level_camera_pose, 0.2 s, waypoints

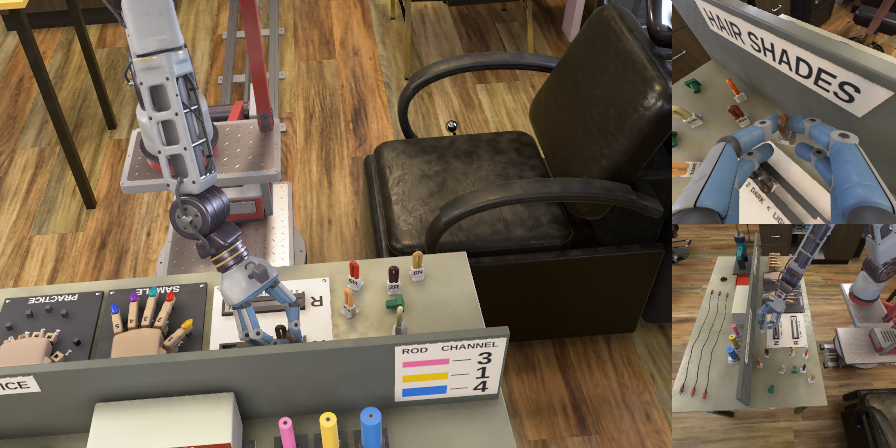R -137 975 744, 50 71 -49, -71 2 -70, 3, tips 18 -9 148, 18 10 144, -18 21 146, -18 -20 146. Camera 1077, -4 69 72, 100 5 0
R466744436550571451429502430003t500500500i500500500m500500500r500500500

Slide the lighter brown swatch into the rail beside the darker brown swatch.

R461744438559571461442503418000t500510496i500489495
